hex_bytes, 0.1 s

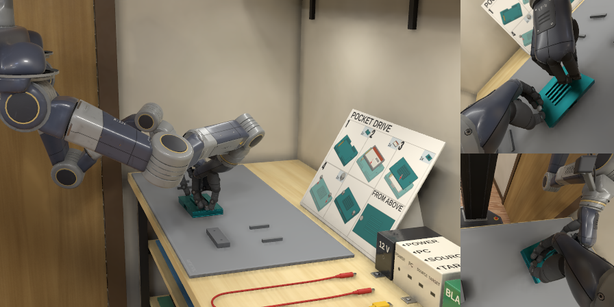R -59 535 1574, -1 100 0, -81 -1 59, 12, tips 15 32 125, 24 59 126, 6 59 125, -10 40 66, -22 39 59. L -102 535 1687, 1 100 0, -100 1 -8, 12, tips 15 -33 124, 24 -61 125, 6 -60 125, -10 -40 66, -22 -39 59. Base. Camera 575, 0 25 97, 100 0 0

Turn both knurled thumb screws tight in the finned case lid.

800800800800800800EA88008008008017F18028007F2801800800800800800800800800800800800800F167FD7E980080080080080D7CE802800800800800800800800800800
